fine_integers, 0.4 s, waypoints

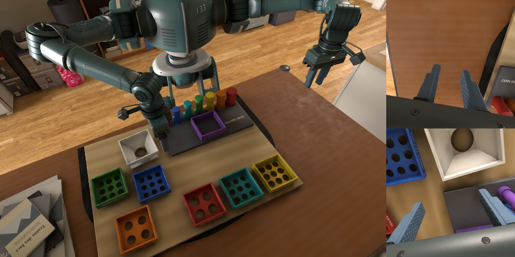R 463 -160 118, 0 1 -100, -98 -20 0, 85. L 424 369 197, 1 1 -100, 10 -100 -1, 33. Base. Camera 913 -120 683, -63 9 -77, 21 98 -5
46308,-15975,11763,-24339,19823,100,8540,42394,36928,19665,-31321,-1505,-102,3264,0,0,0

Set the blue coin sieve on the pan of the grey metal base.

55811,-20946,8971,-24284,19984,21,10989,42403,36913,19636,-31319,-1502,-95,3264,-7,-8,-1
